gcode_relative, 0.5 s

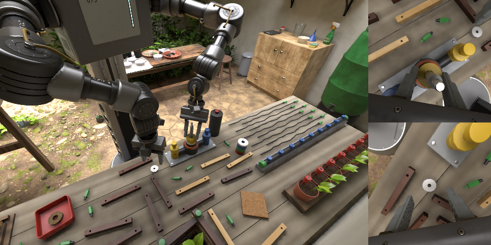R 495 -146 76, 0 0 -100, 83 56 0, 58. L 529 39 102, 20 -37 -91, -88 -48 0, 40. Camera 864 -336 627, -53 52 -67, 70 71 0

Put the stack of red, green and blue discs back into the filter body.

T2 G91 G1 X-0.2 Y0.1 Z0.8 A0.0 B0.0 C0.0 S60.2
